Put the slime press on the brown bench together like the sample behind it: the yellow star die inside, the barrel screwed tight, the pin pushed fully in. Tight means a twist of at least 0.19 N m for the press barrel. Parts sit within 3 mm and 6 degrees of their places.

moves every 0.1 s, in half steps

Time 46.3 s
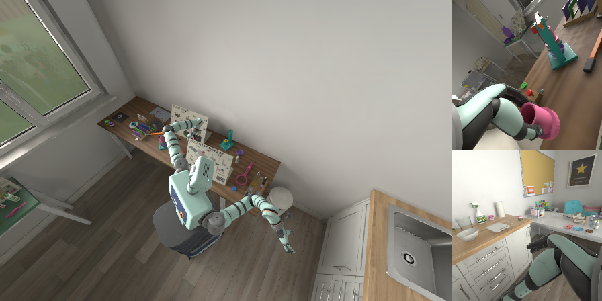C555 R594748280575565489484502401081t513490603i518589604m503590605e551782345 L426809498501600501578499563038t513487605i518437606m504436606e392743465

L595464502501534499500t501486497i499508498
L596468504500534500500
L596472504500534500500
L599476503501534499500t500488498i500507499
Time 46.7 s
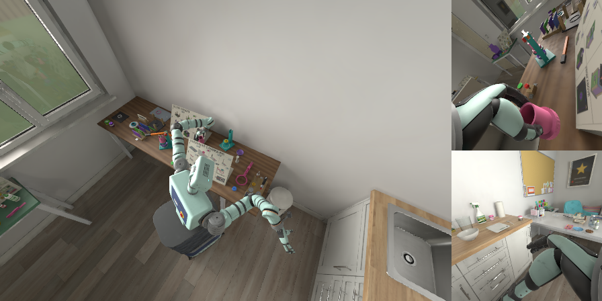C555 R594748280575565489484502401081t513490603i518589604m503590605e551782346 L448803499501600500592499540037t513486604i518437605m504436606e408741470

L599478503501534499500t501487498
L598480502500536500500t501485498i500508499m500506498
L596482504500536500500t501484497i499510498
L595486505501534499500t501483497m500507498
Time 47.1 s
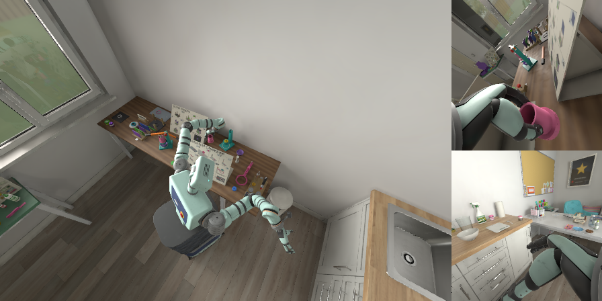C555 R594749280575565489484502401081t513490603i518589604m503590605e551782346 L470800501501600500599499514037t513486604i518437605m504436605e428739471

L594488507501534499500
L592492508500536500500
L591496510500536500500
L588500513500536500500
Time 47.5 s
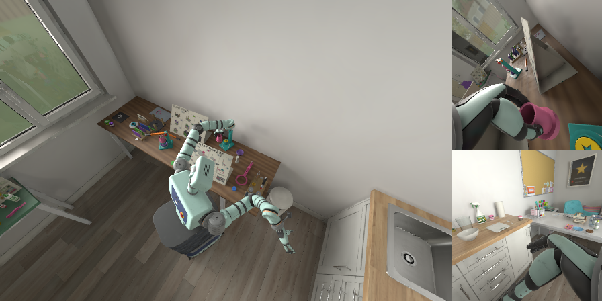C555 R594749280575566489484502401081t513490603i518589604m503590605e551782346 L491799503500600498599500487037t513486604i517437605m503436605e448740467

L584504514500534500500
L569508516501530501500
L549510515503524500500
L525506509
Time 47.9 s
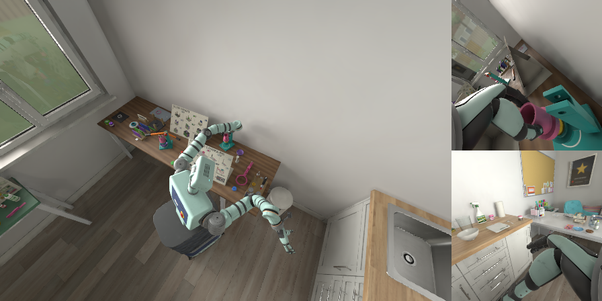C555 R594749280575566489484502401081t513490603i518589604m503590605e551782346 L506801506498600498595501467037t513486604i517437605m503436605e465745461

L503500503501504499500
Lt500486498i500508499m500506499
Lt500488498i500507499m500505499
hold
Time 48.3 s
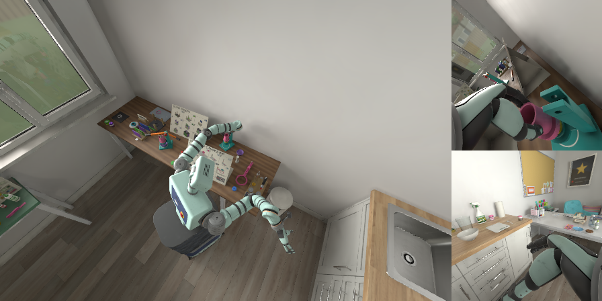C555 R594749280575566489484502401081t513490603i518589604m503590605e551782345 L506802507499600499594501466037t513486604i518437605m503436605e465746460

hold
L496498496
L494498497
L494498497
hold
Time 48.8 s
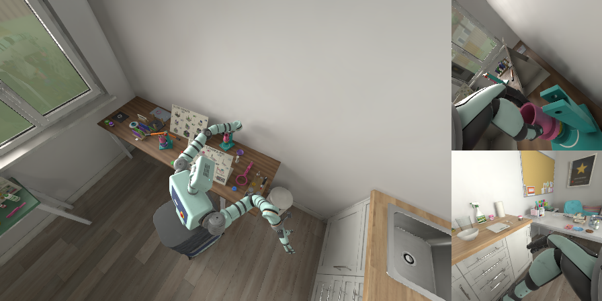C555 R594749280575566489484502401081t513490603i518589604m503590605e551782345 L506802507499600499594501466037t513486604i518437605m503436605e465746461

hold
L497510500
L499522501
L499520501
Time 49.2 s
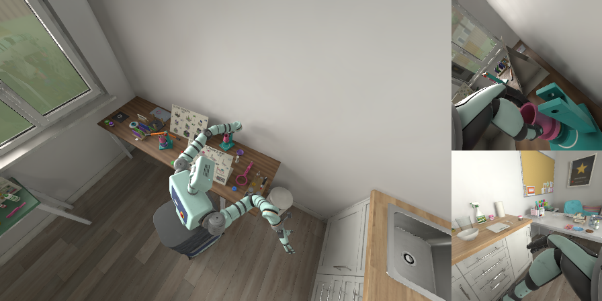C555 R594749280575566489484502401081t513490603i518589604m503590605e551782345 L506805507499600499594501467037t513486604i518437605m503436605e465748461

L497514500
L497510497
L496510496500506500500
L496506496501544499500
